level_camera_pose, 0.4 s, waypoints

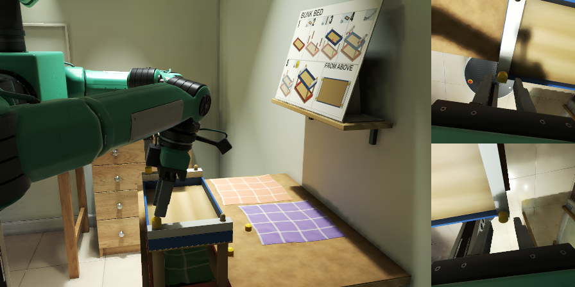R -105 293 627, -25 97 -6, 22 0 -98, 37. L -180 297 929, 1 100 0, 23 0 -97, 37. Base. Camera 518, 0 26 96, 100 0 0
R474573407475597494522500402037 L455574482501600500523500403037 B500500500

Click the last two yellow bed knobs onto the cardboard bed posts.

R495571418475597494522500402037 L493572488494600500521501402037
